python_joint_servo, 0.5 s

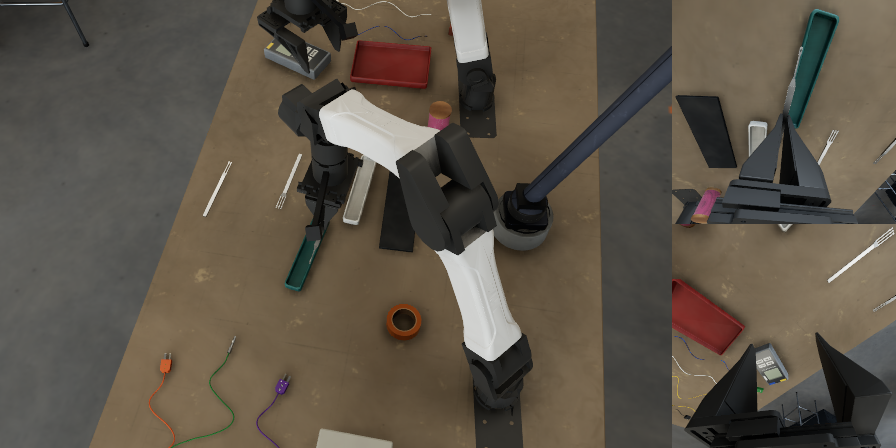R joints 3 15 79 86 88 44, 363 -247 160, 0 4 -100, 65 76 3, 75. L joints 48 30 81 69 90 -57, 344 43 58, 1 0 -100, 97 -25 1, 6. Camera 257 624 1003, 6 -52 -85, -100 -6 -3
right.servo_j([0.051, 0.262, 1.376, 1.503, 1.530, 0.761])
right.gripper.move(0.075)
left.servo_j([0.835, 0.524, 1.411, 1.196, 1.578, -0.990])
left.gripper.move(0.006)

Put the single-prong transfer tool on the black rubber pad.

left.servo_j([1.100, 0.507, 1.440, 1.200, 1.582, -0.634])
left.gripper.move(0.000)
